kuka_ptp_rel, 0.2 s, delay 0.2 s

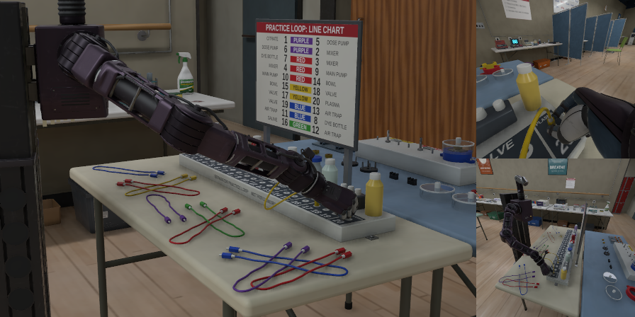R joints 54 46 -76 63 28 -22 112, 654 -302 59, 47 48 -74, 71 -71 -1, 0, tips 10 30 104, 14 47 105, 6 38 52, -9 36 47, -18 35 43. Torso joints 647. Base. Camera 36 -1651 526, 24 94 -22, 97 -25 0

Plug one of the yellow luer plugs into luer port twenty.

PTP_REL {A1 -0.26, A2 -0.37, A3 0.22, A4 -0.37, A5 -0.39, A6 0.09, A7 0.15}
GRIP(0.0)
